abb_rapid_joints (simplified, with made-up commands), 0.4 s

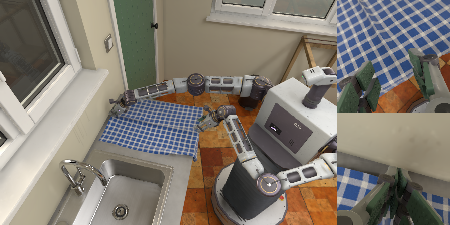R joints 83 47 -97 28 77 -47 36, 766 -762 953, 43 -44 -79, -71 -70 0, 2. L joints 64 -13 -80 95 42 -81 42, 358 -355 1005, 29 -49 -83, -86 -51 1, 56. Torso joints 363. Camera 974 276 2090, -35 -56 -75, -85 52 1
T_ROB_R: MoveAbsJ [83.5,47.3,-97.4,27.9,77.3,-47.0,35.9], v10, fine, tool0;
T_ROB_R: g_MoveTo 2.1;
T_ROB_L: MoveAbsJ [64.1,-13.4,-80.3,95.4,41.9,-81.0,42.2], v10, fine, tool0;
T_ROB_L: g_MoveTo 56.1;
Set_torso [363.2];

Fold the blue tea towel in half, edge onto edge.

T_ROB_R: MoveAbsJ [90.0,52.5,-96.9,37.2,72.0,-52.4,38.6], v200, fine, tool0;
T_ROB_R: g_MoveTo 0.0;
T_ROB_L: MoveAbsJ [64.1,-13.2,-80.3,95.6,41.9,-81.1,42.3], v10, fine, tool0;
